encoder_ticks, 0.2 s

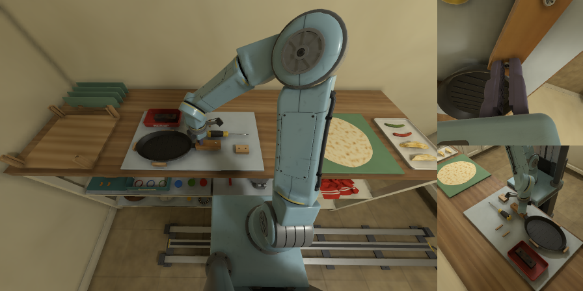R joints -2 29 49 120 -44 51 -71, 376 268 70, 0 1 -100, -78 -62 -1, 7. Torso joints 475. Camera 11 185 590, 55 1 -83, 1 -100 0
2024,2372,2607,3418,1543,2631,1236,7,475

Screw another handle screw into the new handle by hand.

1965,2348,2528,3416,1606,2609,1513,0,475
